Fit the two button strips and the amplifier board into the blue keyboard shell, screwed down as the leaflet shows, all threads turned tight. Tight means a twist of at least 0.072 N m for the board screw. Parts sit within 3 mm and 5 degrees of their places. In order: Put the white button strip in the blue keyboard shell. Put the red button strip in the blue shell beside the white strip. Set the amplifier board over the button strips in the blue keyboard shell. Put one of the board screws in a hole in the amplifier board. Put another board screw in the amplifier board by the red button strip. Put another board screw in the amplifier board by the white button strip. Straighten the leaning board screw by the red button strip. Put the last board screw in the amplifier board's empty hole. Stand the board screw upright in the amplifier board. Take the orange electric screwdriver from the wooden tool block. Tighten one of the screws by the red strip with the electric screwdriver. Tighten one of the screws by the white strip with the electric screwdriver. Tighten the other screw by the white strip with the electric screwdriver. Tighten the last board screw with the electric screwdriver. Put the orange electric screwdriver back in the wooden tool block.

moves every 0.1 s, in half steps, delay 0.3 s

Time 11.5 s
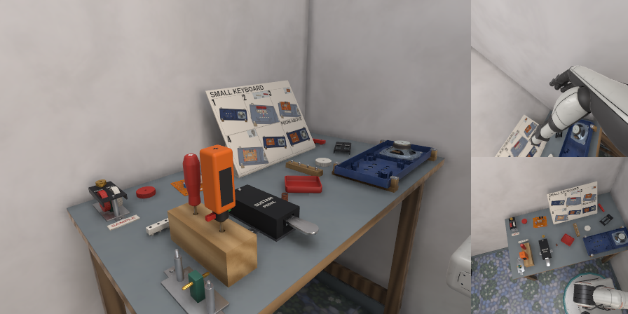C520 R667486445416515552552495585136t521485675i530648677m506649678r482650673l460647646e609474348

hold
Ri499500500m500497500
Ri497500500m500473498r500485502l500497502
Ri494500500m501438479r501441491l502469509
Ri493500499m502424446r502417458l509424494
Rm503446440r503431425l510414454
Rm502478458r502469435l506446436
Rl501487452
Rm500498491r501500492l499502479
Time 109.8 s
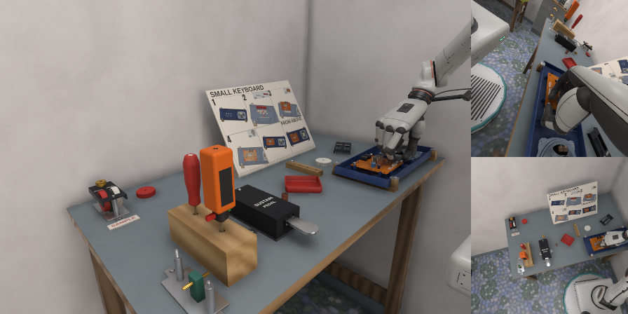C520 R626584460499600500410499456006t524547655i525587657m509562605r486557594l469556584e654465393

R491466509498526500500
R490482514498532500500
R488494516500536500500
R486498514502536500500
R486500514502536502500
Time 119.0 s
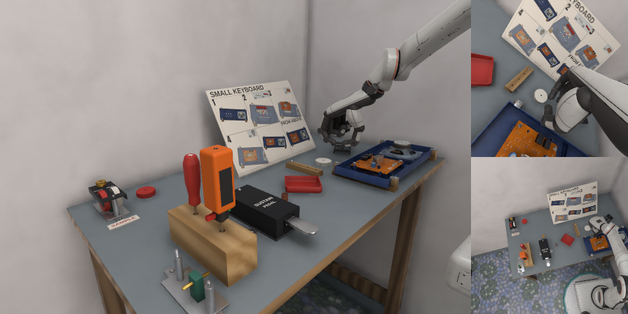C520 R579575478500600501425500566006t525547655i525587657m509562606r486557594l470555584e646462379

R405510500501482504500
R409516499501482504500
R433522500501488504500
R465530499500494502500
R490528499
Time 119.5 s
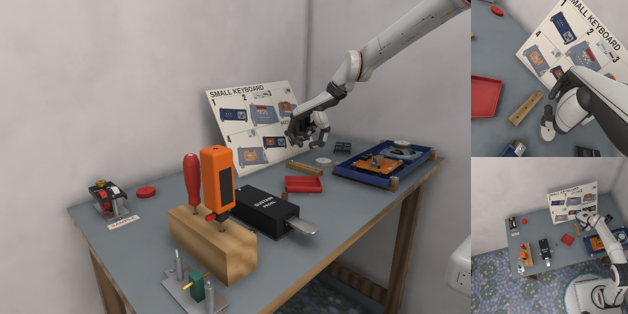C520 R552576477500600500414500552006t525547655i525587657m509562606r486557594l470555584e635466391

R500520498501500504500
R502514500
R502512500
R502512500
R502512500
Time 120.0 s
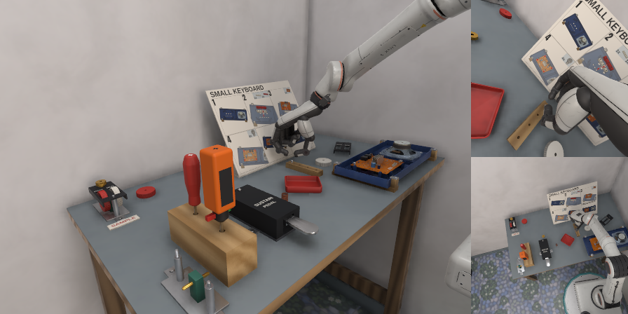C520 R544583477499600500412499548006t525547655i525587657m509562606r486557594l470555584e631469395

R502510500
R502508498
R502506498
hold
hold
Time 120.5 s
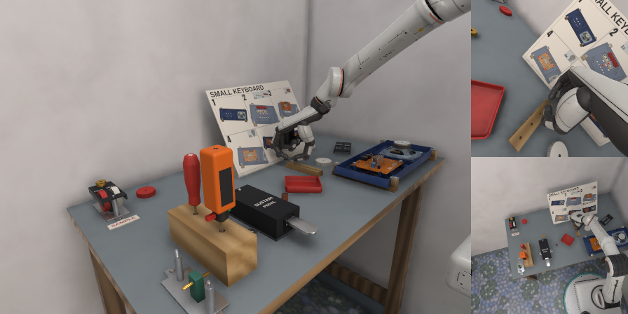C520 R544586478499600500412499548006t525547655i525587657m509562606r486557594l470555584e630470396

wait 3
R504498499t500505500i500495500
hold
Ri501495500
R502496500t500503500i501495500
Ri501495500
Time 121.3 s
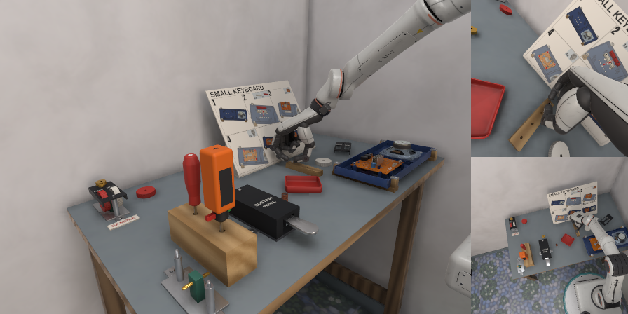C520 R545587477499600501412499548000t525551655i525583657m509562606r486557594l470555584e630470396

Rt500503500i500495500
Rt500504500i500495500
Rt500504500
Rt501503498i501496497m500500499r500500499l500500499
Rt501507495i502492494m500499495r500500496l500500496
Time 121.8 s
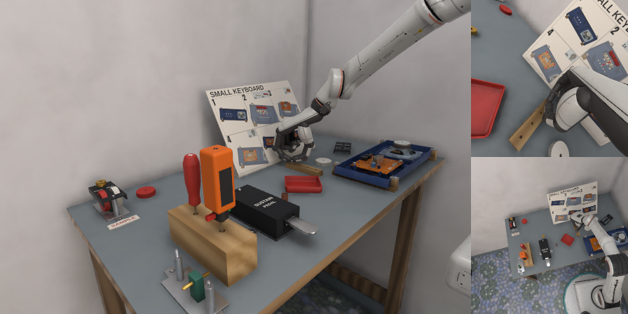C520 R545587478499600501412499548000t524554655i526577658m509562606r486557594l470555584e630470396

Rt501511493i502489492l501501496
Ri502490494m500500495r500500496l501501496
Ri502489494m500500495r500500496l501501496
Rr500500496
R502494498t501508496i501493497m500500496r500501496l500501497
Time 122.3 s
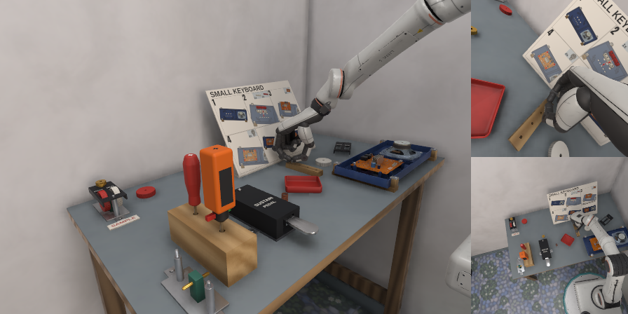C520 R545587478499600501412499548000t524553655i526577657m509561600r486557589l470556580e630470396

R502490498t501506497i501495498m500500496r500501496l500501497
R502486498m500500496r500501496l500501497
R502482500m500500496r500501496l500501497
R509478495500496500500m500501497
R519474489500490500500m500501497r499502498l500501498
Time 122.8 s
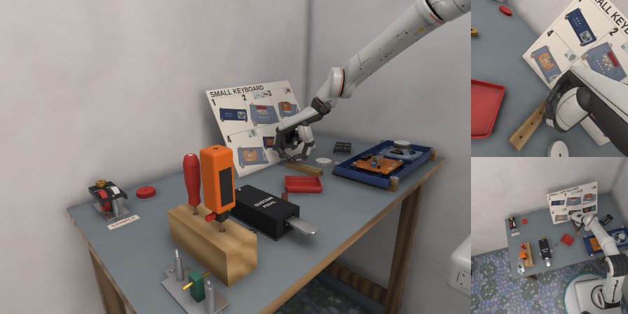C520 R545586477499600500412499548000t524553655i526577657m509561593r486558583l470558575e630469395

R535474479500482500500
R552474470500474500500t501506497i501494497m500502499r499502499
R563476462498468500500t501507496i501494496r500502499
R567476460498464500500t501508496i501492496
R569478460498462498500t501509495i502491495
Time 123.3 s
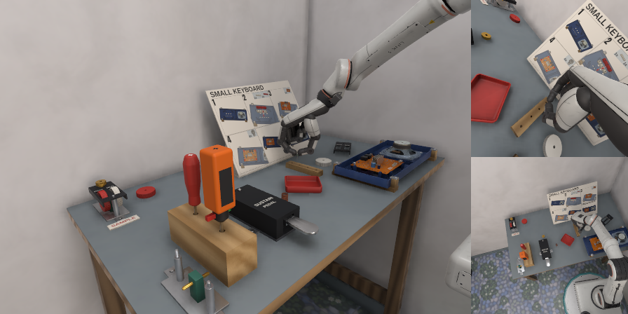C520 R552579473499600501407498536000t524554655i526577657m510563589r486560580l469559572e636466391

R569478460498464498500t501510495i502490494
R567480460496464499500t501511495i502489494
R569484458496464499500t501512494i502489493
R569490460495464497500t502512494
R571490459497462496500
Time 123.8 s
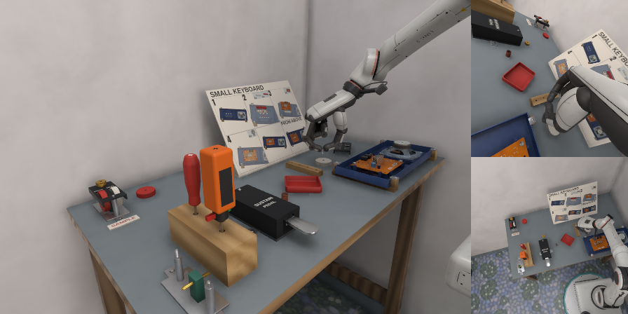C520 R570573462498600502400497503000t524554655i526577657m510564589r486561580l469559572e644463384

R569494460497462496500
R569496458495464497500
R569500458495464497500
R567500460495464497500
R565506460495464497500
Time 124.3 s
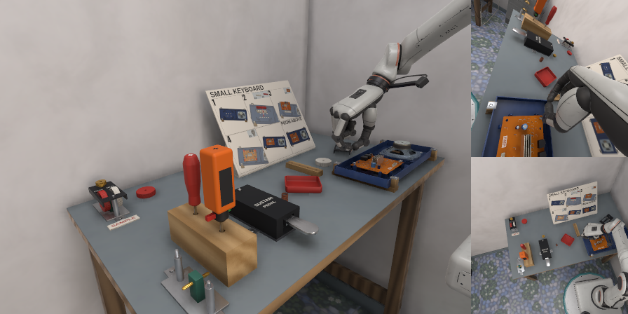C520 R588571451498600502405498469000t524554655i526577657m510564589r486561580l469559572e649462379

R561514463497466496500
R548524471497474496500
R526534486
R510534497495496497500
R502524498t501510495i502490494m500500499
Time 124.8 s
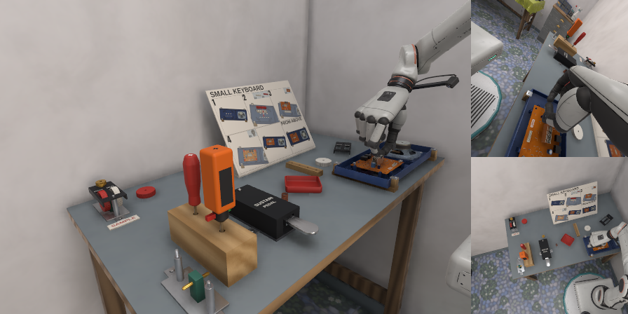C520 R604574441498600501419499442000t524554655i526577657m510564589r486561580l469559572e651461377

R500514498t501509496i502491495r499500499
R502510498t501506497i501495497
R502508500
R500508500
R500506500
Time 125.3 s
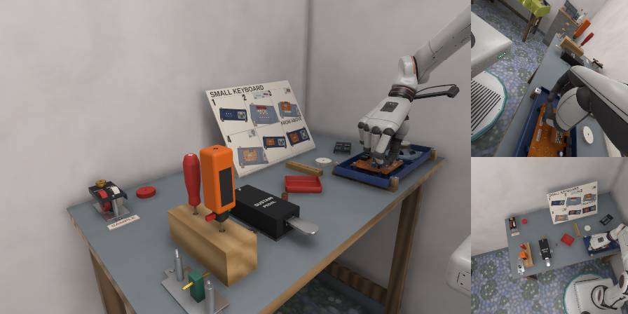C520 R605580441499600499420499440000t524554655i526577657m510564588r485561579l469559572e650462381

hold
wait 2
R500502498502500500500
R500506498
R500506500
R502506500
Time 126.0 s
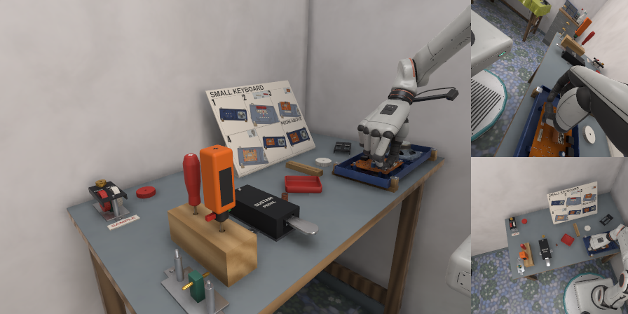C520 R605582441499600499420499440000t524554655i526577657m510564588r485561579l469559572e649462382

R502506500
hold
R500502500
hold
hold
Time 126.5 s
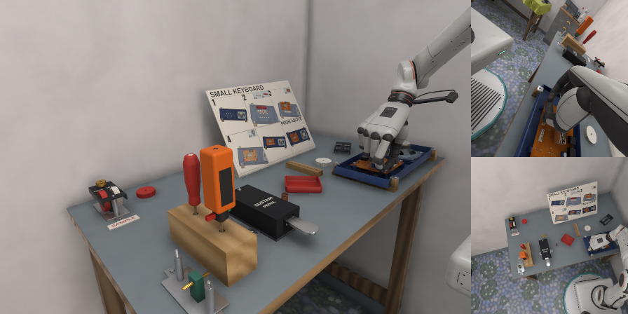C520 R605584441500600500420500440000t524554655i526577657m510564588r485561579l469559572e649462383

hold
hold
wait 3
R500502500
hold
hold
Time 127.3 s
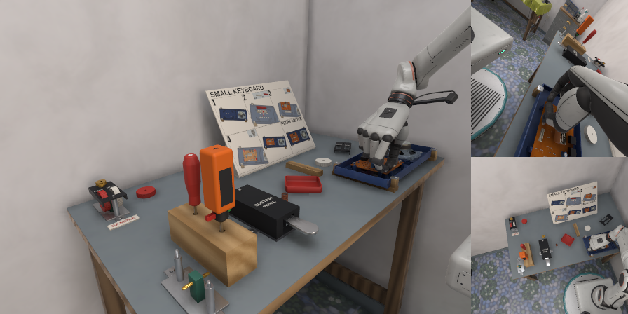C520 R605584441500600500420500440000t524554655i526577657m510564588r485561579l469559572e649462383

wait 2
Rt500503499i500497499
Rt499500500i500499500
Rt500499500i500501500
Rt500498500i500502500
Rt500497500i499503500
Rt500495500i499506500m500499503r500499502l500499502
Rt500495500i499508500m500498509r500498506l501498505
Rm500497511r500498505l501497508
Rm499498510r500498509l501499506
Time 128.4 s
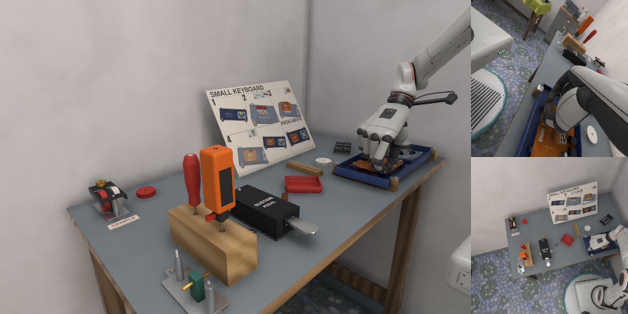C520 R605584441500600500420500440000t524551655i526579657m510564588r485561579l469559572e649462383

Rm499500507l500499503
Rm500500503r500499507l501500502
Ri500499499m500501503r500500503l501500502
Rm500501503r500500503l501500502
Rl500500502
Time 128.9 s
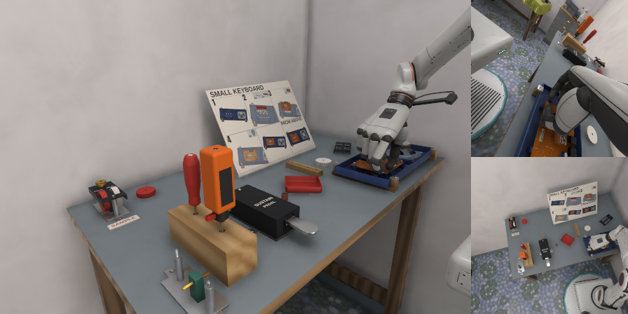C520 R605584441500600500420500440006t524547655i525587657m509561602r486557590l469556580e649462383

Rl500500502
R502492498l501500502
R502478498
R502466500l501499501
R500464500
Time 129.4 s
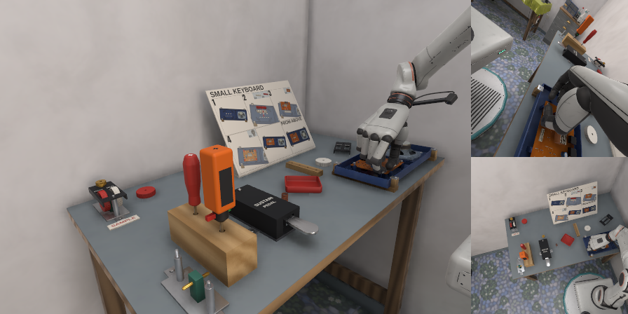C520 R605584441500600500420500440006t524547655i525587657m509562605r486557594l469556584e649462383

R500474500
hold
hold
hold
hold
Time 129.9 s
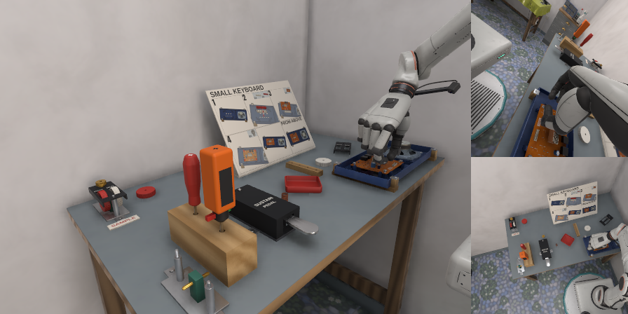C520 R605577441499600500420500440006t524547655i525587657m509562605r486557594l470555585e650462379

R503494508499508494500
R509488517500516486500
R509486523501522482500
R511484523501524482500
R512482525501528480500
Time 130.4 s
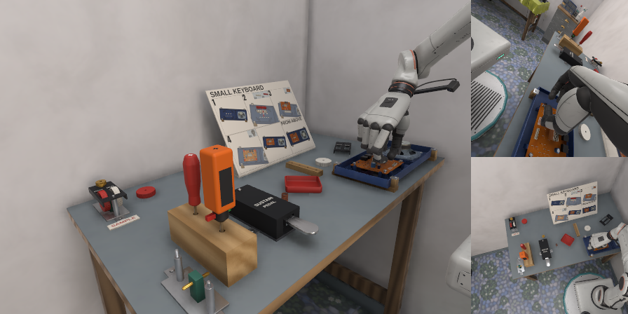C520 R606576443505600499416503445006t524547655i525587657m509562605r486557594l470555585e650461379

R510480527501530480500
R508480525501532480500
R508478525501532482500
R507478523502534484500
R505478523504534485500
